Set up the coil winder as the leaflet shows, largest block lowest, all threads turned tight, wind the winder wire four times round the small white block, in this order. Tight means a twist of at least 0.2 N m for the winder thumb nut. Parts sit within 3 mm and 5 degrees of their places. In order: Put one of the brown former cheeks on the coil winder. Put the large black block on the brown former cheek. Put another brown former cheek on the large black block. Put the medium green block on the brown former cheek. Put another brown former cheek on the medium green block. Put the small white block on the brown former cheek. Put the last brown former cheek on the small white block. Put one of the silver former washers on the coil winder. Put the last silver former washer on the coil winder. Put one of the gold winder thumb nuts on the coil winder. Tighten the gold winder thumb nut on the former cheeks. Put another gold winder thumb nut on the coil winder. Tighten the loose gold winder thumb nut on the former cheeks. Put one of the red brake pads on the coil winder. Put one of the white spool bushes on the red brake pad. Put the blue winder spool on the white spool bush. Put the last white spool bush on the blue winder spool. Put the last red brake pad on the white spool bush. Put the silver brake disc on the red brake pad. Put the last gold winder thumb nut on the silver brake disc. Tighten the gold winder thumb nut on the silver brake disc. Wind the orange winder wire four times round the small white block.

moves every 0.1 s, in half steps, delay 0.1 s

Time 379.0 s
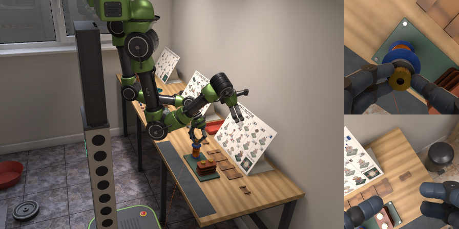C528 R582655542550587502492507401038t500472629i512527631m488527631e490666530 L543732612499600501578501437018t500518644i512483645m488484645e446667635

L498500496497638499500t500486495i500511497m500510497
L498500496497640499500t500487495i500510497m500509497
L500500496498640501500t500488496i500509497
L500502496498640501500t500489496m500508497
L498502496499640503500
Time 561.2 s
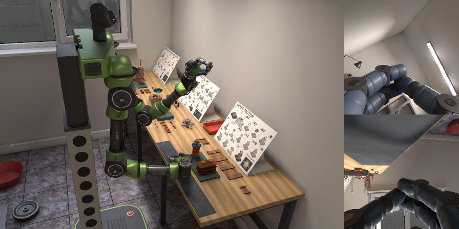C528 R507753597448535578419507442000t500496644i512504646m488503646e437719532 L545606580551457426440421505000t500500643i512497645m488498645e465703629

R506474589515506490500 L492510531
R513460586517508489500 L494498528499500498500
R526446567519508488500 L498474522
R538432546520510487500 L501450515
R549424524520508487500 L505428509
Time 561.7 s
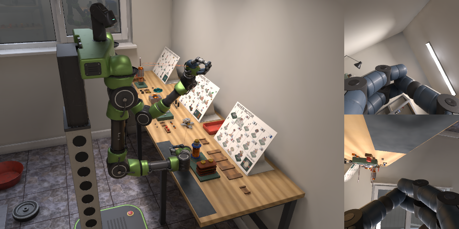C528 R510746613453530583418519446000t500496644i512504646m488503646e440719531 L544606585551456426439421505000t500500643i512497645m488498645e464704632

R556420507520508487500 L508416503
R561424500518506491500 L512416501
R566426497516506492500 L513424500
R571430501514506493500 L514440502
R573436505512506493500 L514456502
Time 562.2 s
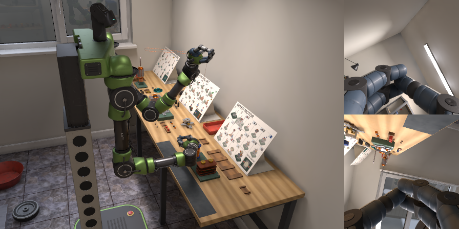C528 R522731614459522589417531454000t500496644i512504646m488503646e446720533 L547590585551456426439421505000t500500643i512497645m488498645e474696631

R567448508510504497500 L515470503
R557460509 L511480503
R538474507 L506488503
hold
R504494503499500498500
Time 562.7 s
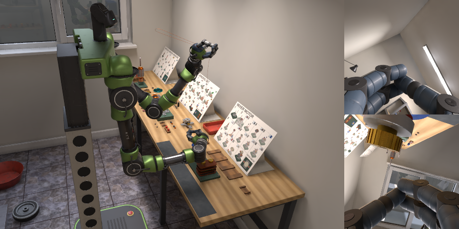C528 R534722616461517591416535458000t500496644i512504646m488503646e457720536 L550585586551456426439421505000t500500643i512497645m488498645e479692631

hold
hold
hold
hold
hold
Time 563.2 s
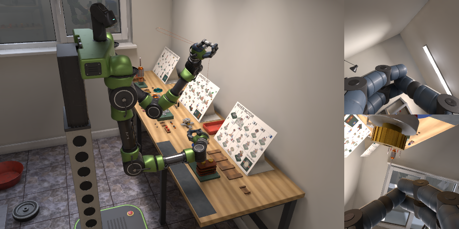C528 R535721616462518591416535458000t500496644i512504646m488503646e458719536 L550585586551456426439421505000t500500643i512497645m488498645e479691631

hold
hold
R498498501m500501500
hold
hold
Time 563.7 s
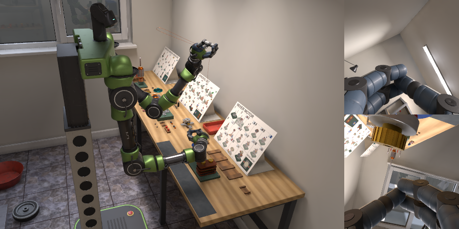C528 R535721616462518591416535458000t500496644i512504646m488504646e458719536 L550585586551456426439421505000t500500643i512497645m488498645e479692631

hold
hold
hold
Rm500499500
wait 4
R514492506500500500500 L501500502
R536488513 L506500503
R560486525 L513506507
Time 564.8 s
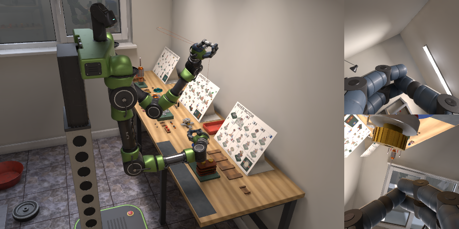C528 R535721616462518591416535458000t500496644i512504646m488504646e458719536 L550585586551456426439421505000t500500643i512497645m488498645e479691631

R578494536496500502500 L519512510
R582510545490500503500 L520522512
R581528550484498504500 L518528513
R573546550478496505500 L515536512
R565558547474494507500 L513540511
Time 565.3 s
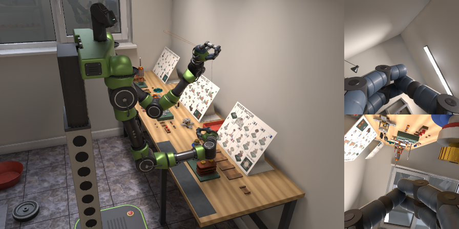C528 R550722622461519590416532457000t500496644i512504646m488504646e473717540 L554589587551456426439421505000t500500643i512497645m488498645e479692632

R559570539470494507500 L512546510
R555576532466494509500 L511548508
R551582525463494508500 L510552506
R552584518463496506500 L511556503
R552584509463496503500 L512558501
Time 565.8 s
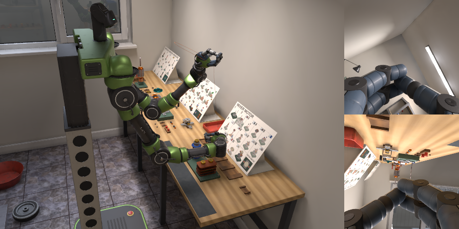C528 R562736630457533584415518450000t500496644i512504646m488504646e490710547 L557598589551456426439421505000t500500643i512497645m488498645e476695633

R553582502465498502500 L511558499
R549572495469500501500 L510552497
R543558491475500500500 L507542496
R528534492 L503526496
R516516496
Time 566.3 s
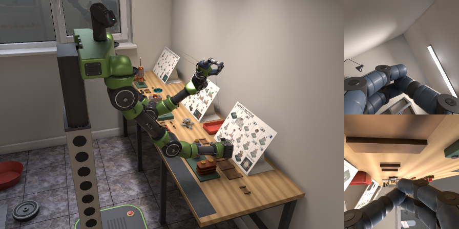C528 R572753630457548576414504449000t500496644i512504646m488504646e503701552 L560609588551456426439421505000t500500643i512497645m488498645e472698633

R506502499495496498500 L498502501
hold
hold
hold
hold
